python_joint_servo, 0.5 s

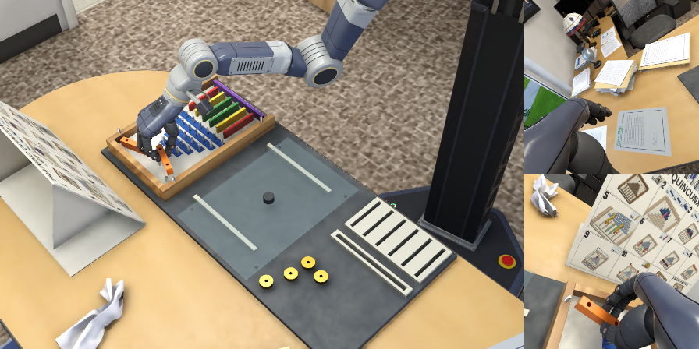R joints 61 30 -28 82 16 -70 0, 492 -514 78, 2 1 -100, 86 -51 2, 9, tips 15 34 124, 23 59 125, 6 58 125, -10 43 56, -22 42 51. L joints 74 82 -32 115 83 -115 29, 371 334 413, 0 0 -100, -100 0 0, 96, tips 15 12 123, 21 -106 124, 4 -106 125, -13 -107 122, -28 -104 102. Torso joints 555. Base. Camera 1179 297 1189, -52 -40 -76, -58 82 -4
right.servo_j([1.056, 0.522, -0.490, 1.429, 0.276, -1.225, -0.006])
right.gripper.move(0.009)
right.move_thumb(0.015, 0.034, 0.124)
right.move_index(0.023, 0.059, 0.125)
right.move_middle(0.006, 0.058, 0.125)
right.move_ring(-0.010, 0.043, 0.056)
right.move_little(-0.022, 0.042, 0.051)
left.servo_j([1.287, 1.426, -0.563, 2.009, 1.450, -2.013, 0.502])
left.gripper.move(0.096)
left.move_thumb(0.015, 0.012, 0.123)
left.move_index(0.021, -0.106, 0.124)
left.move_middle(0.004, -0.106, 0.125)
left.move_ring(-0.013, -0.107, 0.122)
left.move_little(-0.028, -0.104, 0.102)
torso.move(0.555)
base.move(0.000, 0.000, 0.000)

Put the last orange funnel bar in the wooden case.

right.servo_j([1.041, 0.524, -0.488, 1.365, 0.280, -1.158, -0.015])
right.gripper.move(0.000)
right.move_thumb(0.016, 0.047, 0.120)
right.move_index(0.022, 0.053, 0.123)
right.move_middle(0.006, 0.053, 0.123)
right.move_little(-0.021, 0.041, 0.051)
